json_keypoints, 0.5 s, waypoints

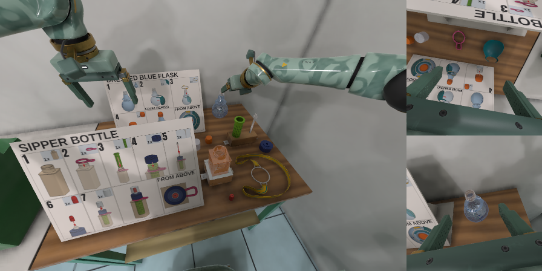R 742 -209 1013, 75 15 -64, 19 -98 0, 85. L 548 206 1095, 16 1 -99, -3 100 1, 110. Base. Camera 181 -9 1295, 70 -8 -71, -12 -99 0
{"right": {"points": [651.6, -226.9, 1089.6, 732.3, -157.6, 1013.1, 752.0, -260.8, 1012.7]}, "left": {"points": [528.7, 204.1, 1213.6, 545.9, 270.7, 1095.8, 550.2, 140.8, 1094.7]}, "base": [0.0, 0.0, 0.000]}

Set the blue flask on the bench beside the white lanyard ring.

{"right": {"points": [722.8, -180.2, 1042.2, 809.8, -142.2, 959.5, 810.0, -218.8, 959.9]}, "left": {"points": [529.0, 205.1, 1213.7, 545.8, 270.5, 1095.1, 550.2, 140.6, 1095.3]}}
